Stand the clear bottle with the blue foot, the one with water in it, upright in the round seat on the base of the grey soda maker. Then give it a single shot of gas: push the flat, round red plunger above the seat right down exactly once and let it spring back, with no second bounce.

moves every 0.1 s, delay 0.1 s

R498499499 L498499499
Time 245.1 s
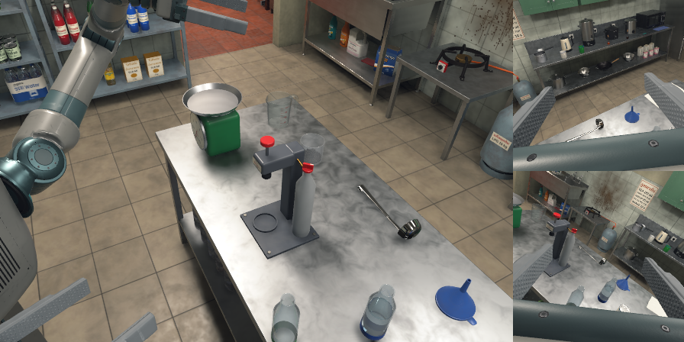C542 R453619317558521579581474448128e397672216 L494579460597526501502496400128e392613516

L498500497500502500500
L499501495500505500500
L501504491500510501500
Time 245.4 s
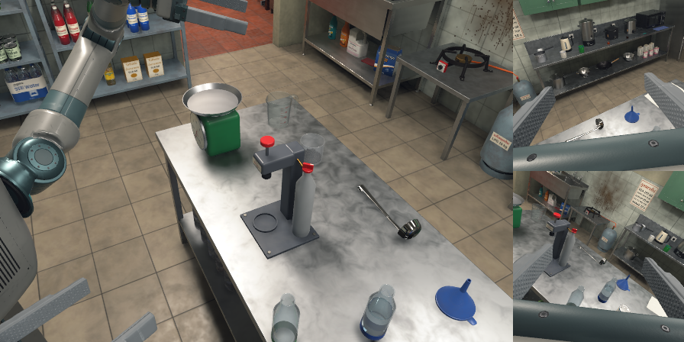C542 R453619317558521579581474448128e397672216 L494579459597526500501496400128e392614516

L503507487501515502500
L505512483501519503500
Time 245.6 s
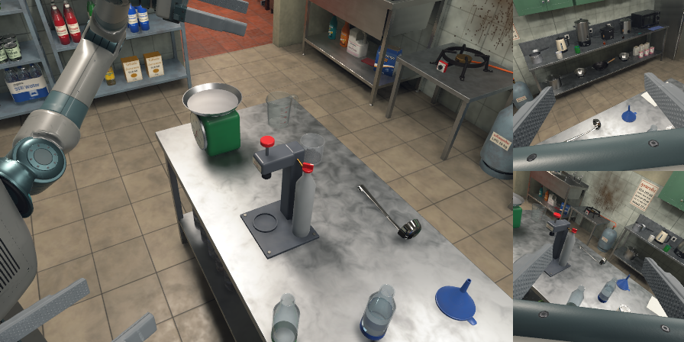C542 R453619317558521579581474448128e397672216 L494580457596527492493496400128e395617517

L507516480501522503500
L510523476502524504500
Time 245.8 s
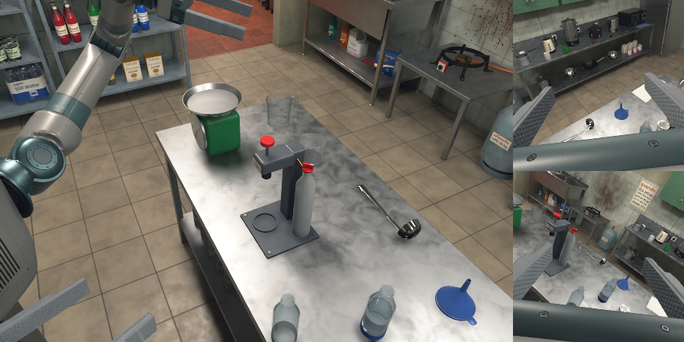C542 R453619317558522579581474448128e397672216 L495582456595529485485497401128e400623517

L513530474503525503500
L517537470504524503500
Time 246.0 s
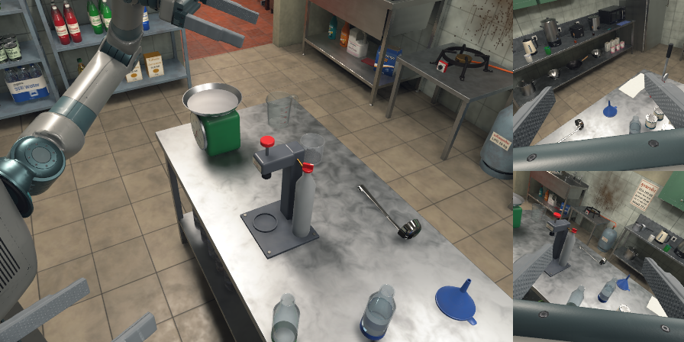C542 R453619317558522579581474448128e397672216 L498587451590531470469497405128e407632516

L522545466506523503497e559555479
L527548463508520504500e538534485
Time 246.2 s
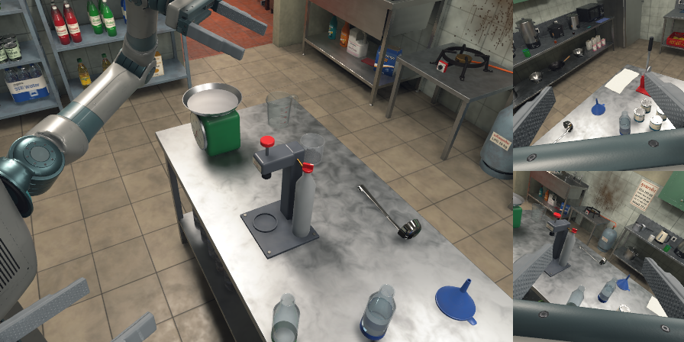C542 R453619317558522579581474448128e397672216 L501594446585533459456499410125e419642513

L529548462510516504500e521514491
Re499500499 L530545462512512504500e529512485
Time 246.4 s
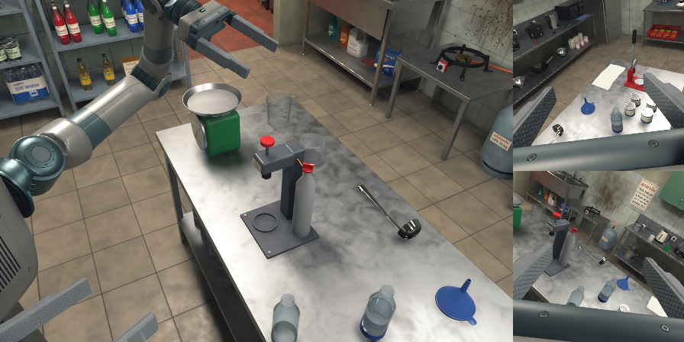C542 R454619317558522579581474448128e397672216 L505600442581537453449502414125e423646511

L534543460513509503500e547517473
L539541458514506504500e561519462
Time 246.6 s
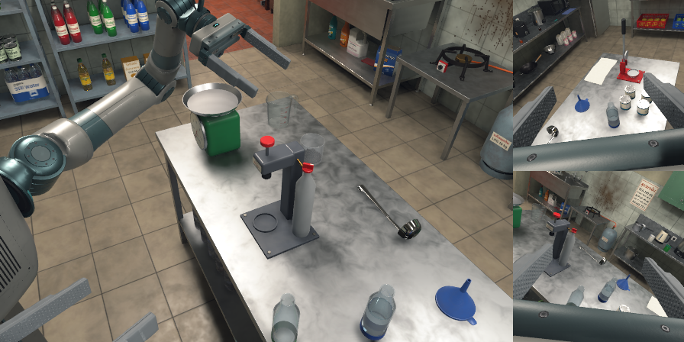C542 R453619317558521579581474448128e396671216 L510607436577541451444506417125e428648508

L545539457514503504500e565518455
L547538458514501504500e560513453
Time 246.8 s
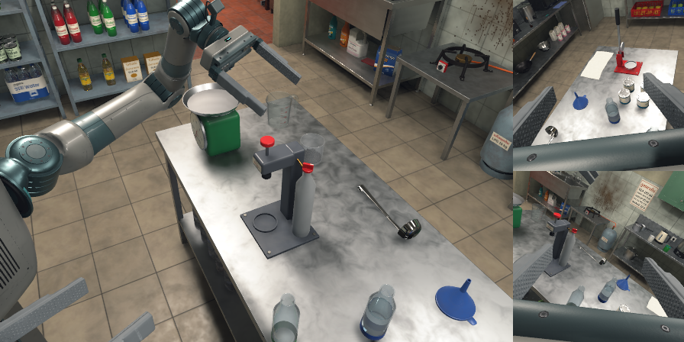C542 R453619317558522579581474448128e397671216 L516614430574547451441511420125e438651501

L547538460513500504500e551509456
L546538464512499504500e536499468
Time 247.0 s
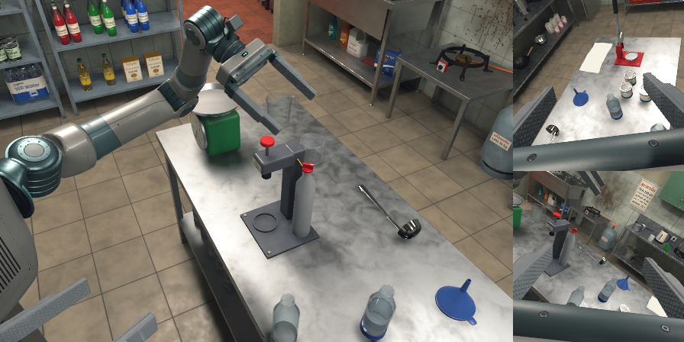C542 R454619317558522579581474448128e397671216 L525621423572552455440515422125e447652494

L546540467510499504500e525488477
R497499500 L547543471509499504500e515480487
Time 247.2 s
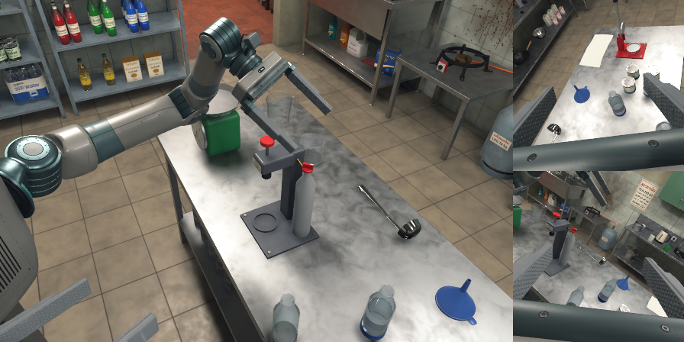C542 R453619317558522579581474448128e397671216 L532627417571557458440519423125e451651490

L548546475507499505500e512475490
Re501502502 L547549478505499505497e509473491
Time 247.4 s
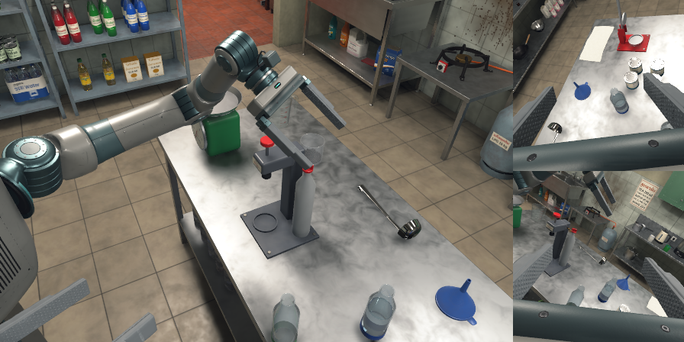C542 R453619317558521579581474448128e397671216 L540634412570561462439521423125e454647488

Re501502502 L545551481504499505500e508473491
L542553484503500504500e508473490
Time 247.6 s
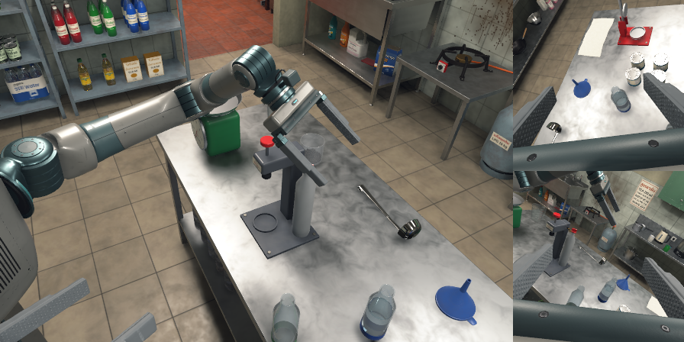C542 R453619317558522579581474448128e397671216 L548642408568564464439522424122e455643486

L539555487502500504500e508472489
L537556490501499504500e510475486
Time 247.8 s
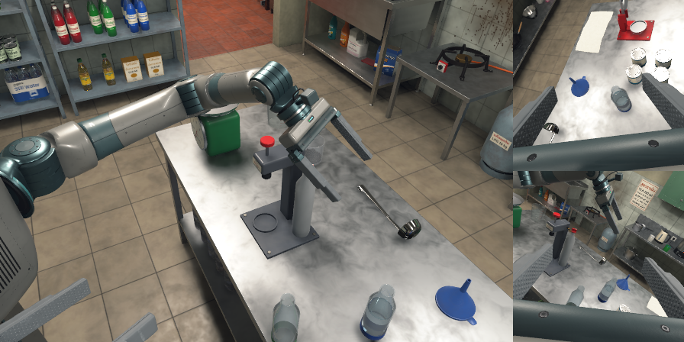C542 R453619317558522579581474448128e397671216 L556653404566567465438522425122e456638485

L535559492500498504500e512480483
L533562493500498503500e514489481
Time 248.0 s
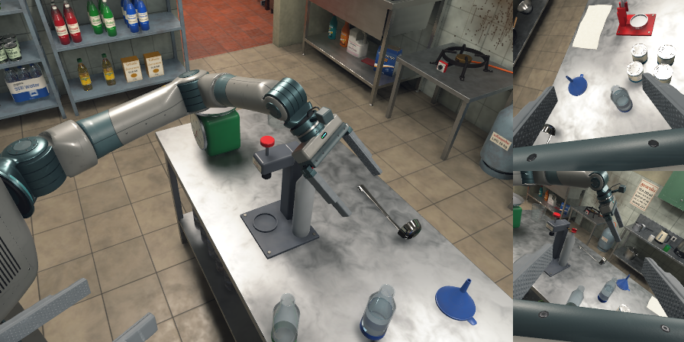C542 R453619317558521579581474448128e397671216 L562662403564569466438520424122e458635482

L529565494499497503500e516502480
L524567494499497502500
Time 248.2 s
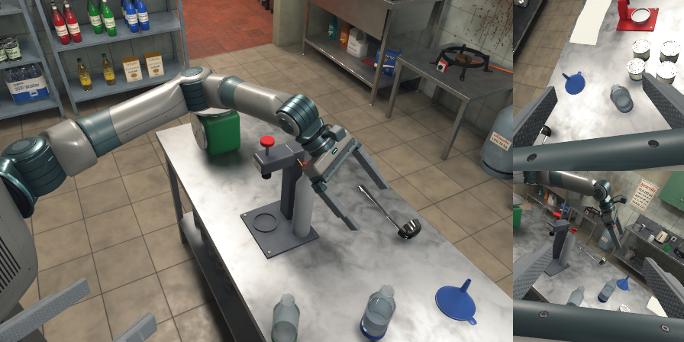C542 R453619317558522579581474448128e397671216 L566670402563570467438520424122e460634480

L516570495499495502500
L508572495498494501500
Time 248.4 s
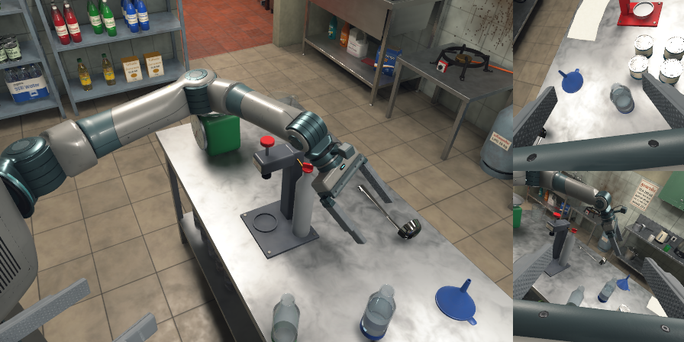C542 R453619317558522579581474448128e397671216 L570681401563571467439519423122e462637477

L500571495498493499500
L492571495496492497497
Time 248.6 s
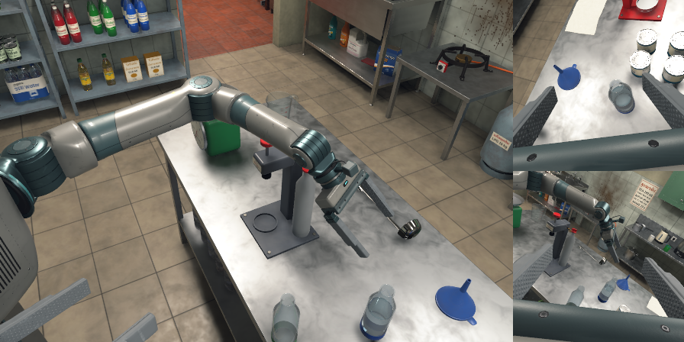C542 R453619317558522579581474448128e397671216 L572692400563571469442517421122e463642476

L486569495494493496500
L484569497491495495500
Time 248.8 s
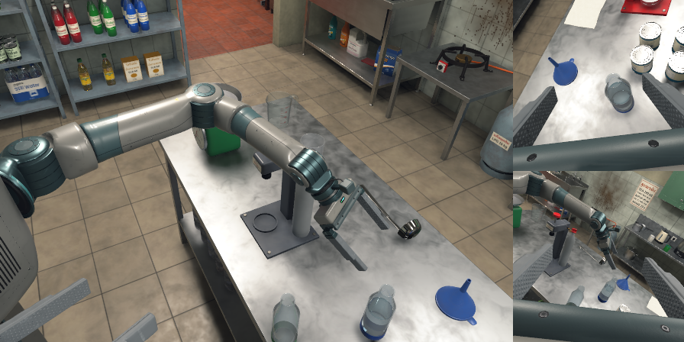C542 R453619317558522579581474448128e397671216 L570707399567569471447516417119e463647476

L486568498489498494500
L489568499487501494500
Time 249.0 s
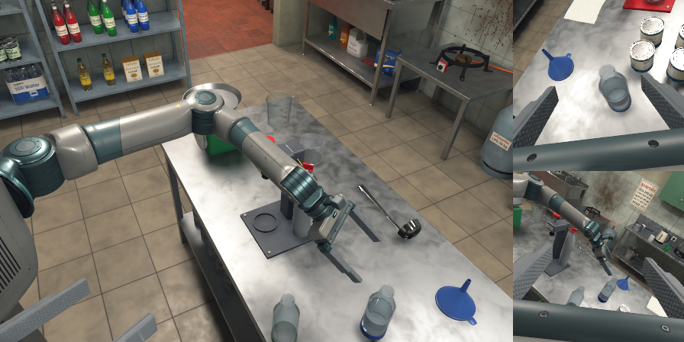C542 R453619317558522579581474448128e397671216 L569715399569566469449514415119e461654478

L493566500486503494500
L495561501485504494500
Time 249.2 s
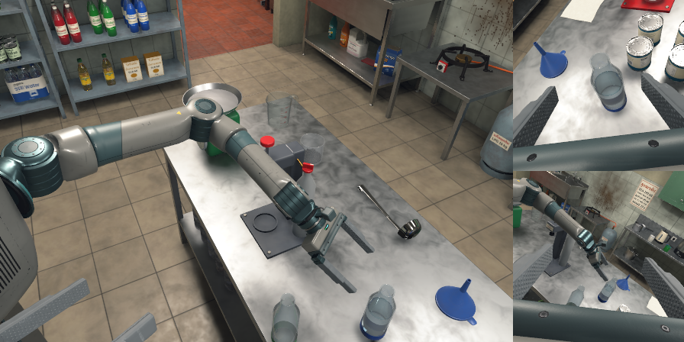C542 R453619317558522579581474448128e397671216 L568726399571561465449510415119e459661479

L496550501488504495500
L497537501491504496500
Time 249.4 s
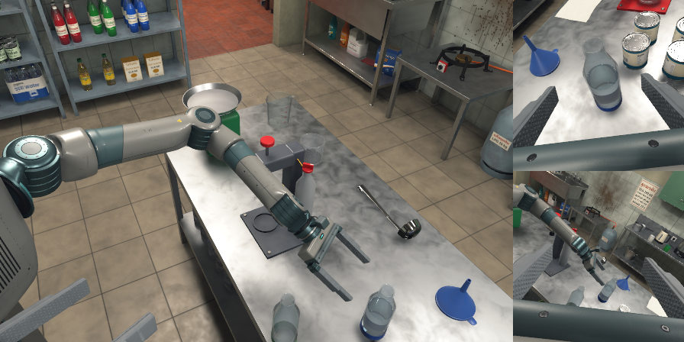C542 R453619317558522579581474448128e397671216 L567738399572555457446503416119e458669479

L498521501
L498509500497501499500
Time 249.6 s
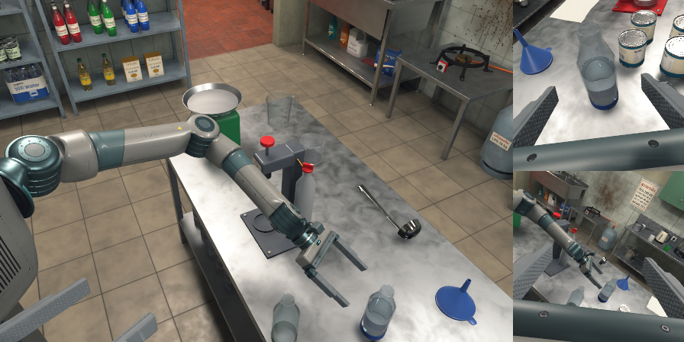C542 R453619317558522579581474448128e397671216 L567742399572553454445502416119e456673479

hold
hold
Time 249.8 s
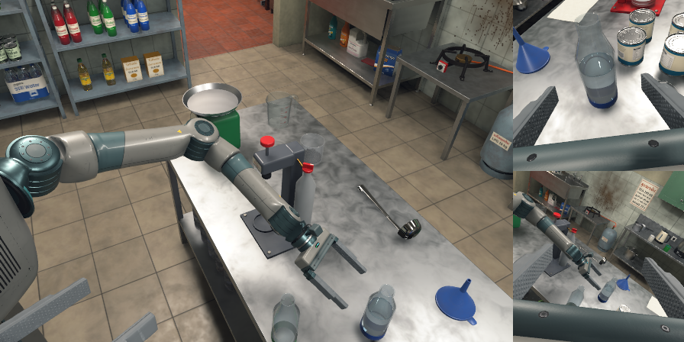C542 R453619317558522579581474448128e397671216 L567743399572552453445501417119e456674479

hold
hold
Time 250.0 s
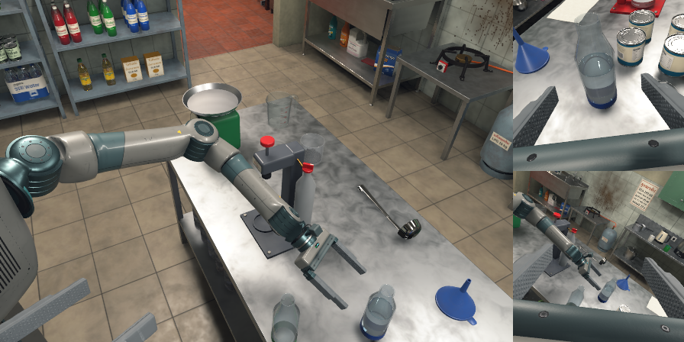C542 R453619317558521579581474448128e397671216 L567743399572552453445500417119e456674479

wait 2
L498498499
hold
L498497499
hold
L498498499
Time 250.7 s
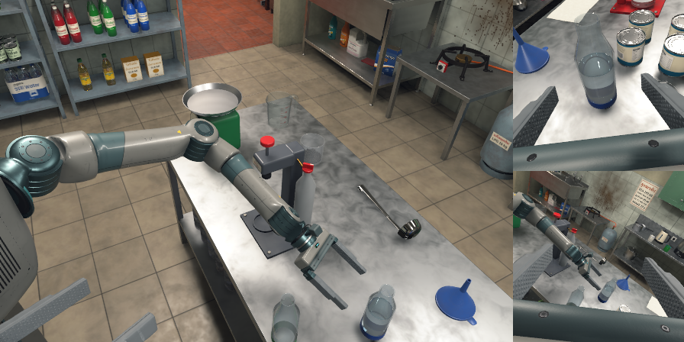C542 R453619317558521579581474448128e397671216 L567743399572552453445500417119e456674479

hold
hold
L504503496500500500497
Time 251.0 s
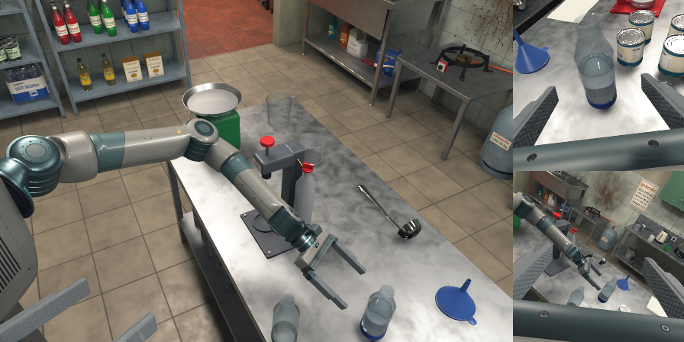C542 R453619317558522579581474448128e397671216 L567743399572552453445500417119e456674479

L511507492500500500492
L522515485
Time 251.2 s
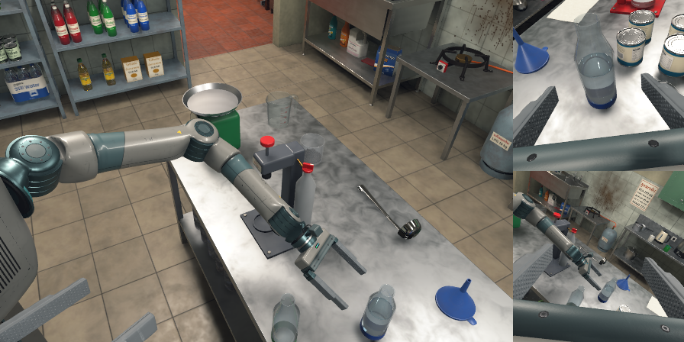C542 R453619317558522579581474448128e397671216 L569744398571552453445500417111e457674477

L531521480500499500495
L538525476
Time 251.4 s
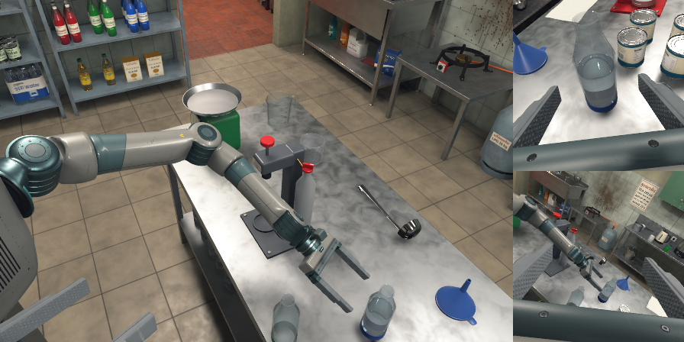C542 R453619317558522579581474448128e397671216 L574748395571552453445500417106e461675471

L539527475500499499494
L536523478
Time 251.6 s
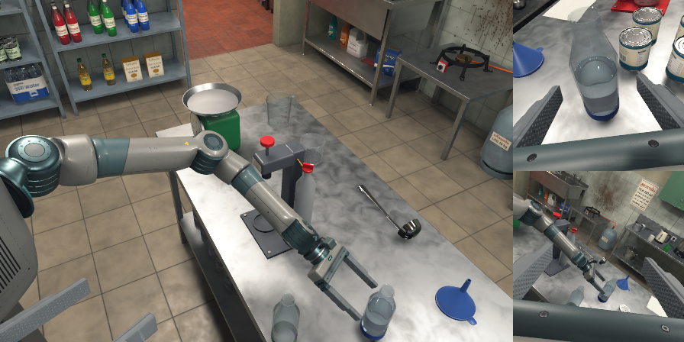C542 R453619317558522579581474448128e397671216 L579752392571551453445500416100e466677462

L530519481501499499483
L524513485
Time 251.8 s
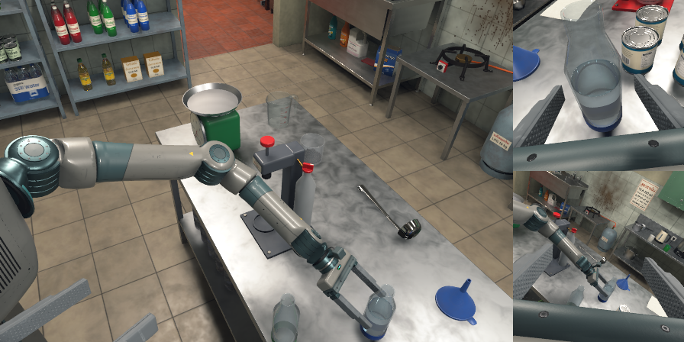C542 R453619317558522579581474448128e397671216 L584756388572551453445500416083e470678453

L518510488
L511505492
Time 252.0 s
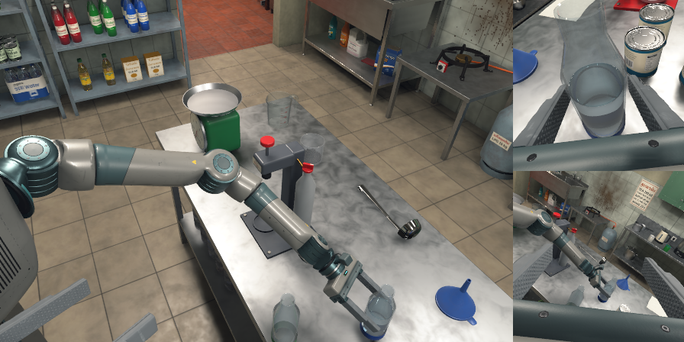C542 R453619317558522579581474448128e397671216 L589758386572551453445500416083e472678446

L505502496
hold
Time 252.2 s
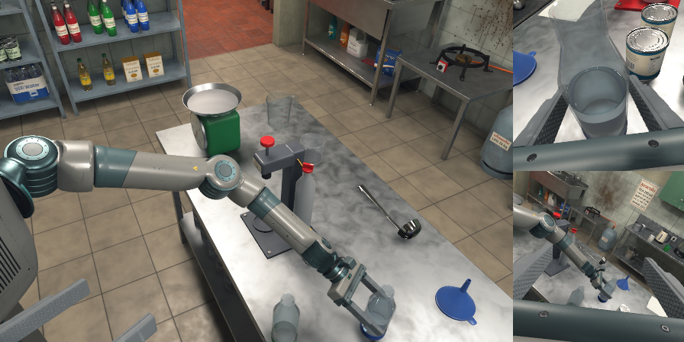C542 R453619317558521579581474448128e397671216 L590759385572551454446501416083e473678443

hold
hold
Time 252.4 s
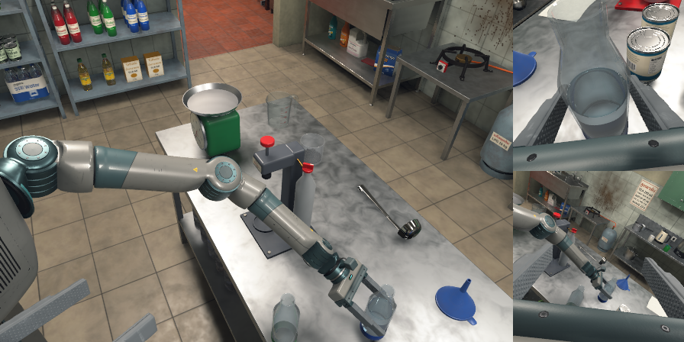C542 R453619317558521579581474448128e397671216 L590759385572551454446501416083e473678442

hold
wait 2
L497499500
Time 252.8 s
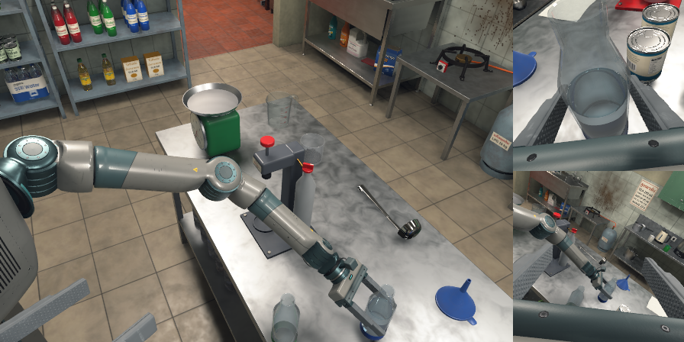C542 R453619317558521579581474448128e397671216 L590759385572551454446501416083e473678442

L496499500
hold
hold
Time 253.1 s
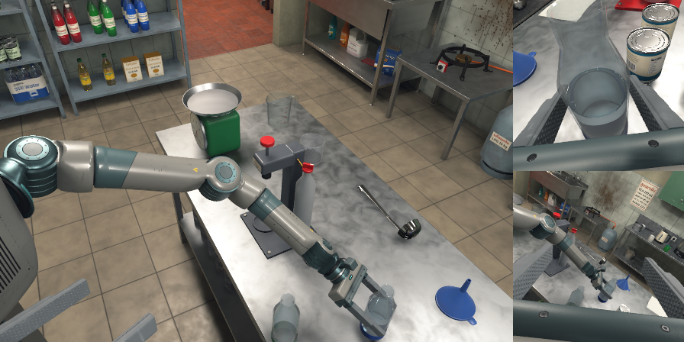C542 R453619317558521579581474448128e397671216 L590759385572551454446501416083e473678443

hold
L498499501500500500495
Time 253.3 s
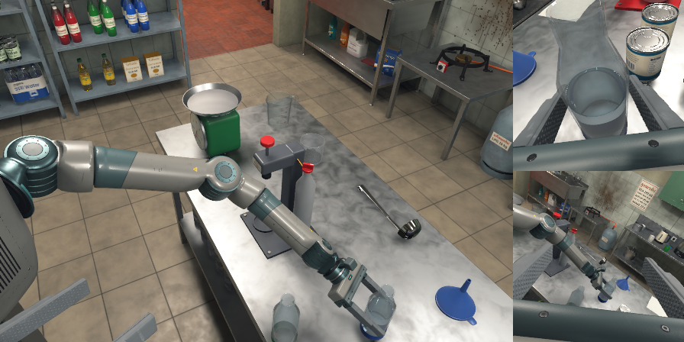C542 R453619317558521579581474448128e397671216 L589759385572551454446501416083e473678443

hold
L498498500500500500495
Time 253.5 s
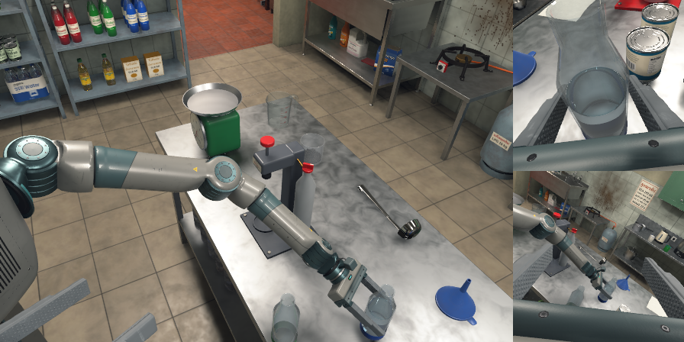C542 R453619317558521579581474448128e397671216 L589759385572551454446501416078e473678443

hold
L497498499500500500495
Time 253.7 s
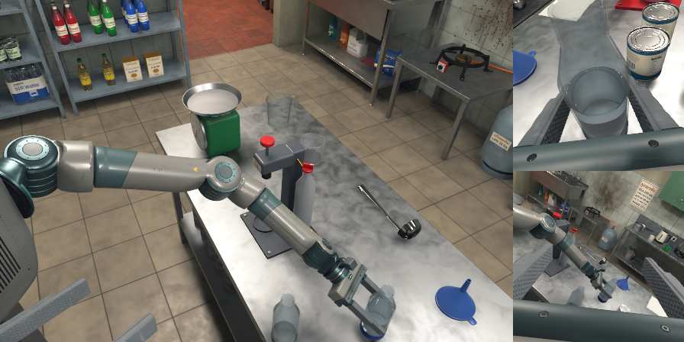C542 R453619317558521579581474448128e397671216 L590759385572551454446501416073e473678443

hold
L497499500500500500495
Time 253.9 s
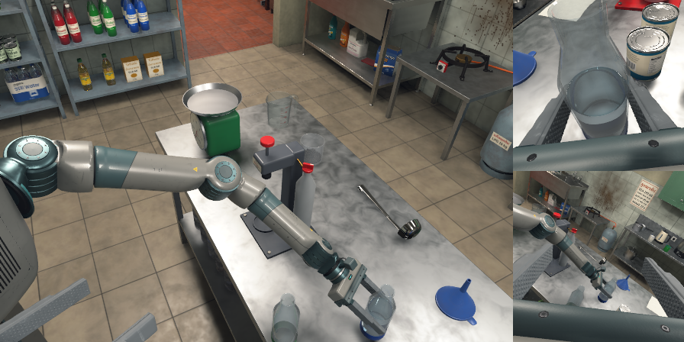C542 R453619317558521579581474448128e397671216 L590759385572551454446501416071e473678443

hold
L497497500
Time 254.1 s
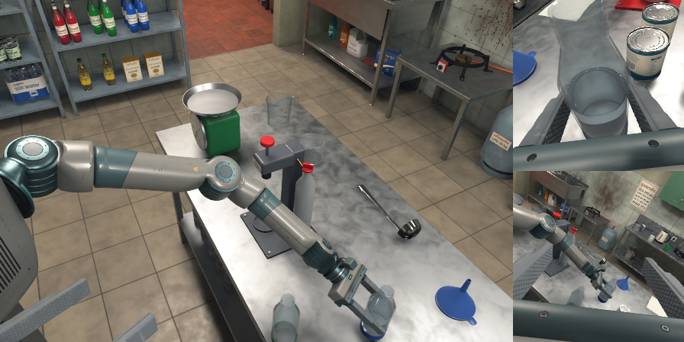C542 R453619317558521579581474448128e397671216 L590759385572551454446501416071e473678443

L497491500
L496484503500499500500
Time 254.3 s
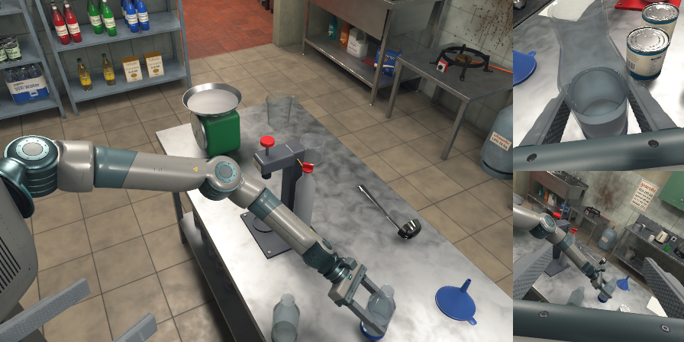C542 R453619317558521579581474448128e397671216 L589759385572552454446501416071e473678443

L490480512500496500500
L483479524500493500500
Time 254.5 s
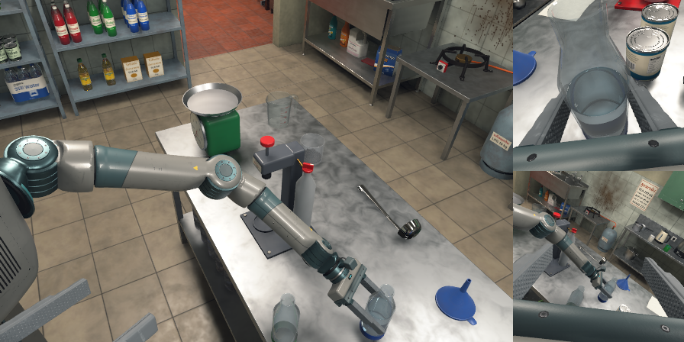C542 R453619317558522579581474448128e397671216 L589757386572552454446501416071e472677447

L472483534499490500500
L464487543499488499500e462525558
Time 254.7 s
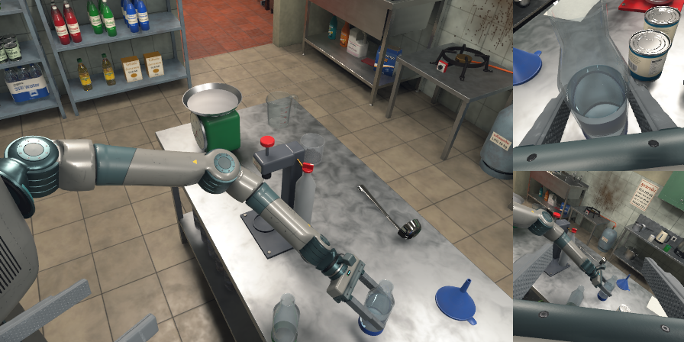C542 R453619317558521579581474448128e397671216 L585754391574553459451500413071e468679456

L457490547499486499500
L451491549500484498500
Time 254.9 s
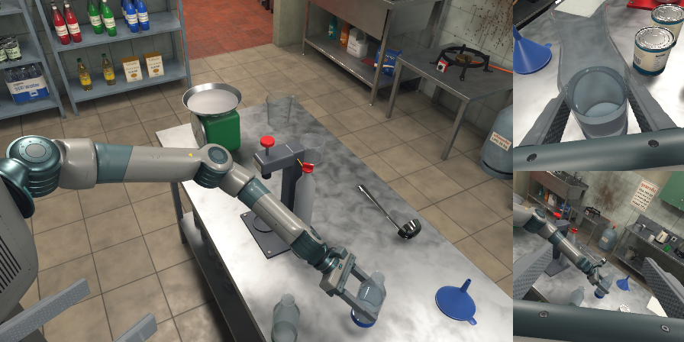C542 R453619317558521579581474448128e397671216 L581754396576553463456500410071e461683466

L445493548500482498500
L440494546500481498500e451522545
